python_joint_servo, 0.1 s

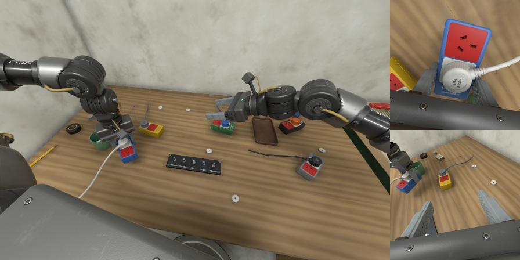R joints 83 23 -80 102 -35 0 -95, 541 93 203, 13 89 -44, 99 -15 -1, 78. L joints 118 65 -121 134 -78 4 -156, 371 400 76, 1 0 -100, -74 67 0, 55. Torso joints 699. Base. Head 19 47. Camera 125 26 544, 64 22 -74, 32 -95 0
right.servo_j([1.449, 0.403, -1.389, 1.789, -0.612, 0.006, -1.656])
right.gripper.move(0.078)
left.servo_j([2.064, 1.130, -2.119, 2.337, -1.358, 0.075, -2.716])
left.gripper.move(0.055)
torso.move(0.699)
base.move(0.000, 0.000, 0.000)
head.move(0.327, 0.829)

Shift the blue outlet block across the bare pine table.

right.servo_j([1.449, 0.403, -1.389, 1.788, -0.612, 0.007, -1.656])
left.servo_j([2.215, 1.098, -2.160, 2.343, -1.373, 0.192, -2.624])
left.gripper.move(0.045)
